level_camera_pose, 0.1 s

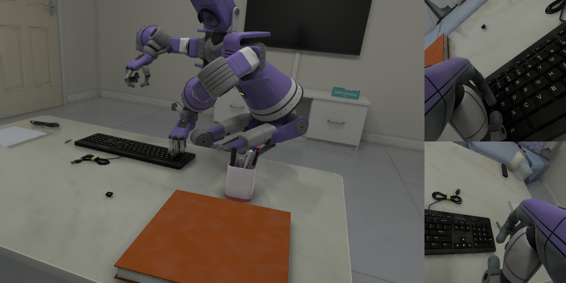R -281 228 1273, 0 100 0, -80 0 -60, 12, tips 17 28 106, 17 67 108, 6 43 74, -10 40 66. L -93 425 1068, 2 100 -5, 34 4 94, 4, tips 17 -32 107, 18 -59 108, 6 -44 67, -10 -41 59. Camera 890, 3 32 95, 100 -8 0
R430557568500600500420500440012t500500500i500500500m500500500r500500500 L477606517502600495534504594004t500500500i500500500m500500500r500500500

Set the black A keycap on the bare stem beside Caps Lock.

Ri500499500r500500499 L477606517502600495534504594000t500498498i500503498
